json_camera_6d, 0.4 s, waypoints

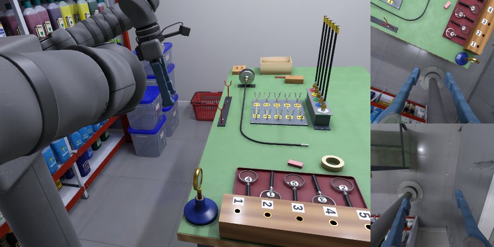R -149 247 179, 9 87 48, -4 49 -87, 124. L -48 -82 766, 26 85 45, 0 47 -88, 70. Camera 549, -9 -87 -48
{"right": {"position": [-0.149, 0.247, 0.179], "rotation": [0.995, -0.063, -0.079, -0.039, 0.486, -0.873], "gripper": 0.124}, "left": {"position": [-0.048, -0.082, 0.766], "rotation": [0.966, -0.231, -0.120, 0.002, 0.466, -0.885], "gripper": 0.070}}

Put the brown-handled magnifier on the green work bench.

{"right": {"position": [-0.149, 0.247, 0.179], "rotation": [0.995, -0.064, -0.079, -0.038, 0.487, -0.873], "gripper": 0.124}, "left": {"position": [-0.054, 0.039, 0.713], "rotation": [0.876, -0.355, -0.327, -0.141, 0.459, -0.877], "gripper": 0.049}}
